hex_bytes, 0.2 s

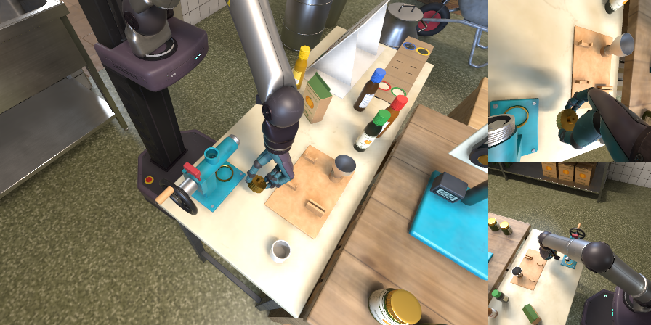R 59 570 298, -55 78 -31, 79 60 13, 40, tips 16 20 124, 24 74 125, 6 76 125, -10 43 56, -22 41 51. Base. Camera 649, 3 85 53, 100 -4 0

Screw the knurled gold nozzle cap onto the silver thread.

9088007249AC6FE73EBCD800800800800800800800800800800800800800800800800800800
